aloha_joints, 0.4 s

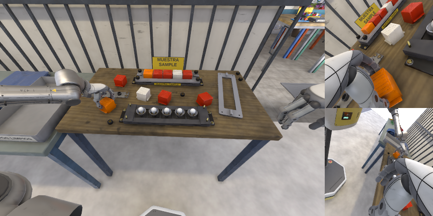R joints 78 105 -62 130 141 -66 -52, 418 -320 1112, 0 0 -100, 0 100 0, 59, tips 12 13 134, 26 88 135, 7 88 135, -11 44 71. L joints 51 89 -75 116 57 -31 40, 597 418 896, 0 0 -100, -94 33 0, 60, tips 12 -11 134, 26 -86 135, 7 -89 135, -11 -43 71. Torso joints 708. Base. Head 11 46. Camera 133 15 1408, 68 13 -72, 18 -98 0
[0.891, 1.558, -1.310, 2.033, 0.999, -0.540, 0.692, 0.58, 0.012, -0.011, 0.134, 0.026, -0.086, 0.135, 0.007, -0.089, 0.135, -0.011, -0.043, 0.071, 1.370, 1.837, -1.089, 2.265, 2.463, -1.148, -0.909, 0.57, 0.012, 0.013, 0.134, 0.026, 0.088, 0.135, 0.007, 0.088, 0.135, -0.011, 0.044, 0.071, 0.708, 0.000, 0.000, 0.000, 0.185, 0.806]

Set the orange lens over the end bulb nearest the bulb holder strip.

[0.890, 1.558, -1.310, 2.033, 0.997, -0.539, 0.693, 0.41, 0.013, -0.025, 0.132, 0.025, -0.080, 0.135, 0.007, -0.082, 0.134, -0.011, -0.043, 0.069, 1.370, 1.837, -1.089, 2.265, 2.463, -1.148, -0.909, 0.57, 0.012, 0.012, 0.134, 0.026, 0.088, 0.135, 0.007, 0.088, 0.135, -0.011, 0.043, 0.071, 0.708, 0.000, 0.000, 0.000, 0.185, 0.806]
